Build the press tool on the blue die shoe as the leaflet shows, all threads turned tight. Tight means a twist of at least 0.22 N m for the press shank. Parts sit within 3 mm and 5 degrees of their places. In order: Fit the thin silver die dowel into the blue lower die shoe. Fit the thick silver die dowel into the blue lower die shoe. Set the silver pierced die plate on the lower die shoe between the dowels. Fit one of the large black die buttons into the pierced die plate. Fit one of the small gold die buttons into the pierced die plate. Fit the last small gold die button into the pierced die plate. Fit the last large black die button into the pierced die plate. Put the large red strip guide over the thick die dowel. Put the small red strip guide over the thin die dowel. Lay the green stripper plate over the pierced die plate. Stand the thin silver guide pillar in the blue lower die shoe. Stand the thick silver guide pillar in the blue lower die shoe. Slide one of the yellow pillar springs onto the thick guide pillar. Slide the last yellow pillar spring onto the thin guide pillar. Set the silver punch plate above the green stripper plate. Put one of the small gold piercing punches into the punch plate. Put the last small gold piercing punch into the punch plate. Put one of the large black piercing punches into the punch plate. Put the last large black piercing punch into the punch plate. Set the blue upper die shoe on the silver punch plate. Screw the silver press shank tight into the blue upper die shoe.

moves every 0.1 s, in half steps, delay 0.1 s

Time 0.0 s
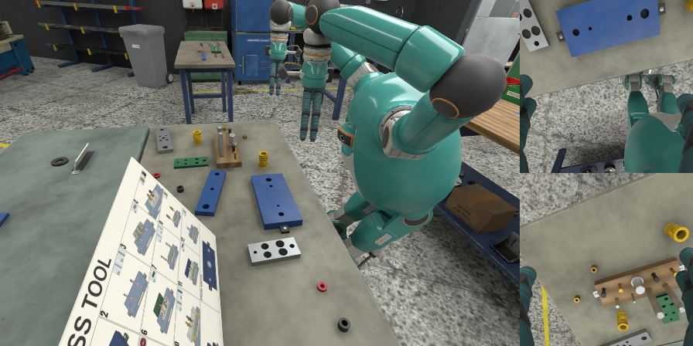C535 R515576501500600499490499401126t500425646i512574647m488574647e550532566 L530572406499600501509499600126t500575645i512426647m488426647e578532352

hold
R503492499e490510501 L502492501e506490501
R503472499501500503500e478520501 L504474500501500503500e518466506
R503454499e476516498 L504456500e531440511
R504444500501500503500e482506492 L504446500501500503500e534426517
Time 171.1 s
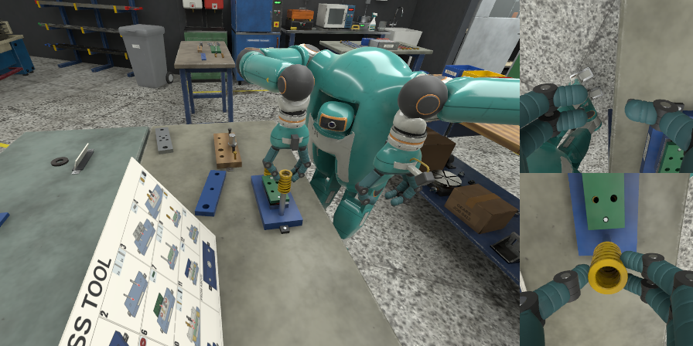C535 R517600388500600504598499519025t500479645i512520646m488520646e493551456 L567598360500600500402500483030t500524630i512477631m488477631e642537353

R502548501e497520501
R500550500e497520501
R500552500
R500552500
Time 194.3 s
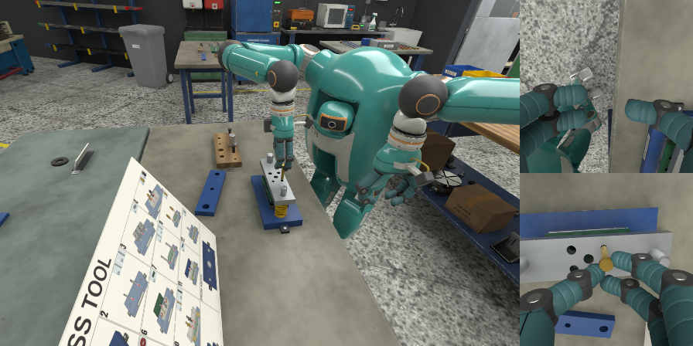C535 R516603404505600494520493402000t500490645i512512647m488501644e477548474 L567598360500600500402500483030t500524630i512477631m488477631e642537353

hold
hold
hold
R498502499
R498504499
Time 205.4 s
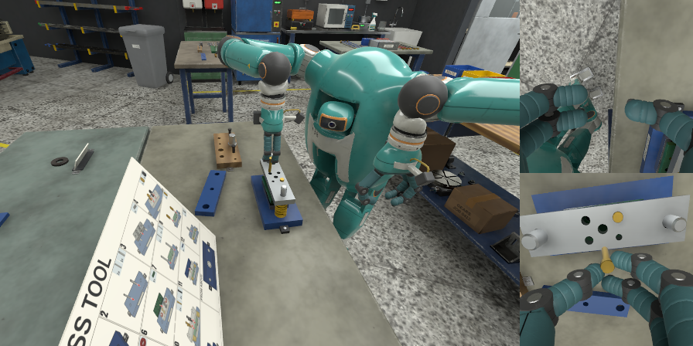C535 R509599403500600501516501401000t500490645i512512647m488502644e479546471 L567598360500600500402500483030t500524630i512477631m488477631e642538352

R510522471497494501500
R503516488
R501506498500498500500
R500500500
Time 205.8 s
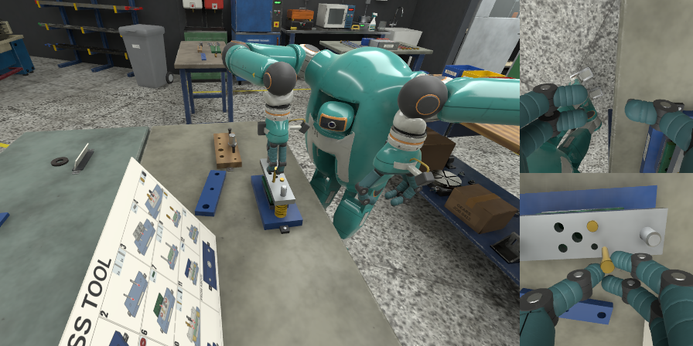C535 R510602399500600500519500402000t500490645i512512647m488502644e481548468 L567598360500600500402500483030t500524630i512477631m488477631e642538353

hold
hold
R497500510495500497500
R496500519491500495500
R497504521490500494500
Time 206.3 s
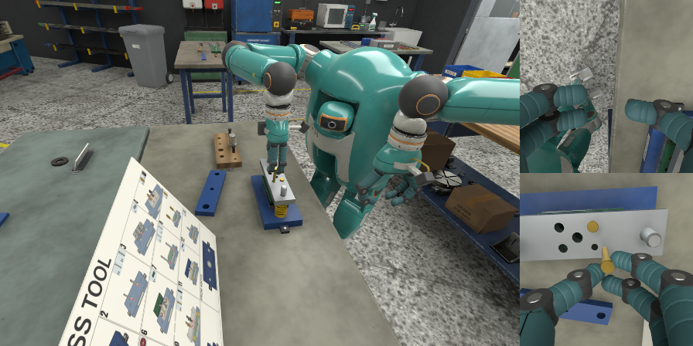C535 R510602401501600498519498402000t500490645i512512647m488502644e479548471 L567598360500600500402500483030t500524630i512477631m488477631e642538353

R497506517491500495500
R498504511
hold
hold
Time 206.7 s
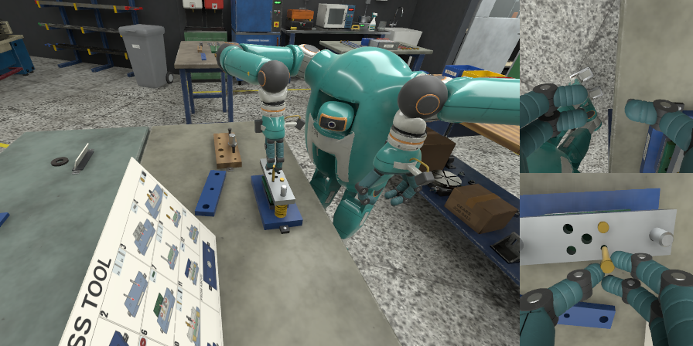C535 R509603404504600493519493402000t500490645i512512647m488502644e476550475 L567598360500600500402500483030t500524630i512477631m488477631e642538353

hold
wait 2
R498500499
R498502499
R500504500
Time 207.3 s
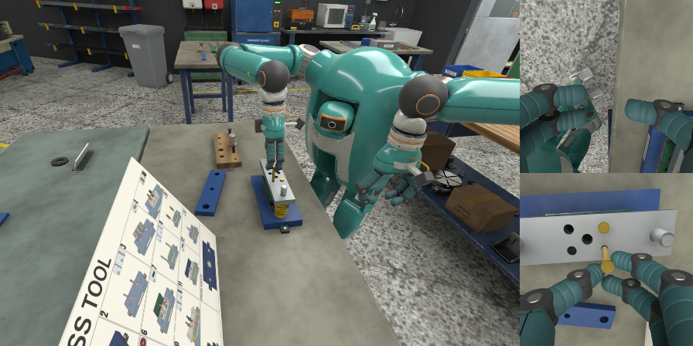C535 R509603403504600493519493402000t500490645i512512647m488502644e476550475 L567598360500600500402500483030t500524630i512477631m488477631e642538353

R500506500
R501506498
R501506498
R500506500
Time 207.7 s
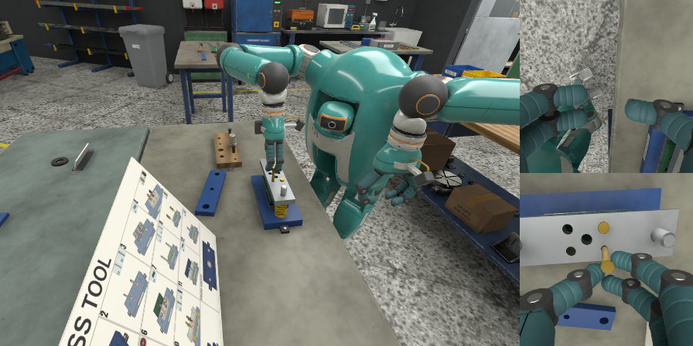C535 R509604403504600493519493402000t500490645i512512647m488502644e476551475 L567598360500600500402500483030t500524630i512477631m488477631e642538353

R499506502
R500508500
R500510500
R500512500
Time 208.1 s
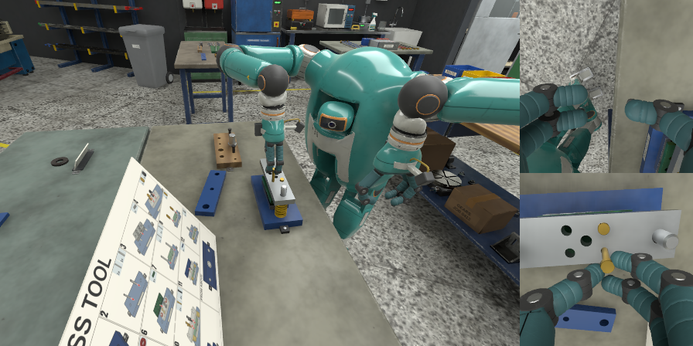C535 R509606403504600493519493402000t500490645i512512647m488502644e476552475 L567598360500600500402500483030t500524630i512477631m488477631e642538353

R500512500
R500512500
R500512500
R500512500
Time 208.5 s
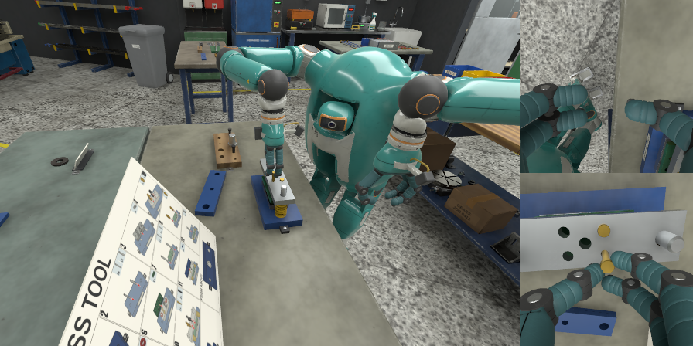C535 R509608403504600493519493402000t500490645i512512647m488502644e476553475 L567598360500600500402500483030t500524630i512477631m488477631e642538353

R500512500
R500510500e501498498
R500508500
R500506500
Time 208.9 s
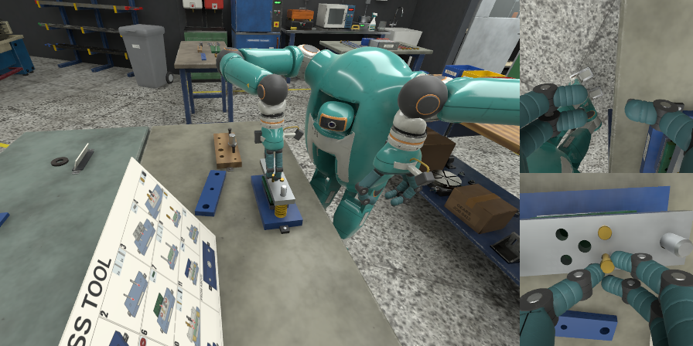C535 R509611403504600493519493402000t500490645i512512647m488502644e476553475 L567598360500600500402500483030t500524630i512477631m488477631e642538353

hold
R500502500
Rt500503499i500494498
Rt500501500i500499500
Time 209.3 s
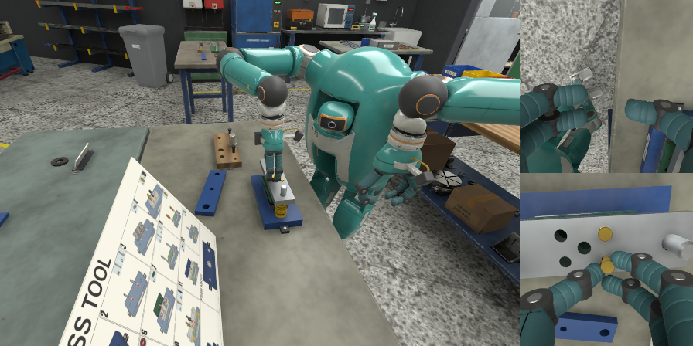C535 R509611403504600493519493402000t500490645i512512647m488502644e476554475 L567598360500600500402500483030t500524630i512477631m488477631e642538353

Rt500499500i500502500m500502500
Rt500497500i500503500m500503500
Rt500496499i500503499m500505500
Rt500492499i500506499m500511501
